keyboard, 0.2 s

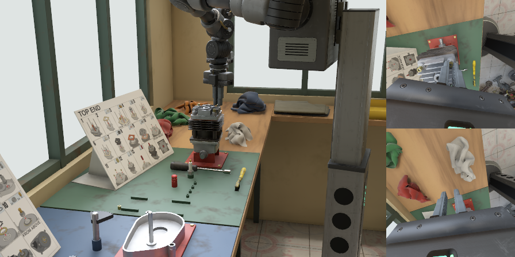R 116 352 1998, 0 100 0, 93 0 -36, 18. L 92 397 1727, -1 100 -1, 81 0 -59, 9. Base. Camera 1435, 0 28 96, 100 1 0

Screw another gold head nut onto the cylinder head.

L> z15
